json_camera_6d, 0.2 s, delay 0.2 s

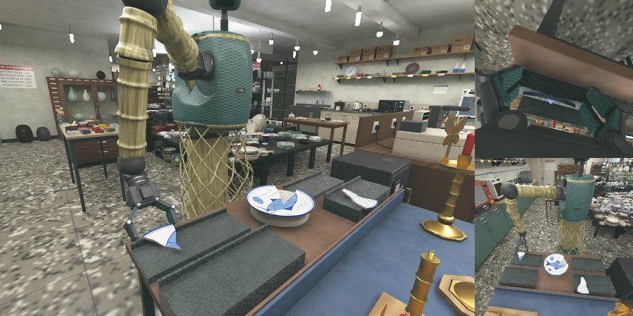R -246 220 672, 44 86 -25, 73 -17 66, 108. Base. Camera 1213, 2 -96 -28
{"arm": {"position": [-0.246, 0.220, 0.672], "rotation": [-0.530, 0.473, 0.704, 0.728, -0.173, 0.664], "gripper": 0.108}, "base": [0.000, 0.000, 0.000]}

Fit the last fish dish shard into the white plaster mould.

{"arm": {"position": [-0.246, 0.219, 0.671], "rotation": [-0.530, 0.473, 0.704, 0.728, -0.172, 0.664], "gripper": 0.082}, "base": [0.000, 0.000, 0.000]}
